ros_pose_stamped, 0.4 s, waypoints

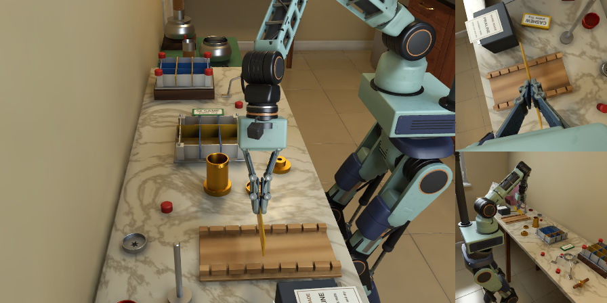R 487 440 127, 2 35 -94, 100 -3 1, 2. Base. Camera 611 1157 704, -6 -85 -53, -100 7 1
pose: {position: {x: 0.4871, y: 0.4403, z: 0.1267}, orientation: {x: -0.706, y: -0.685, z: -0.133, w: 0.121}}
gripper: {position: 0.0017}
base: {forward: 0.0000, left: 0.0000, turn_left: 0.000}

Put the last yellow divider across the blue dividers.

pose: {position: {x: 0.5012, y: 0.3630, z: 0.1627}, orientation: {x: -0.794, y: -0.582, z: -0.145, w: 0.103}}
gripper: {position: 0.0000}
base: {forward: -0.0001, left: -0.0001, turn_left: 0.000}
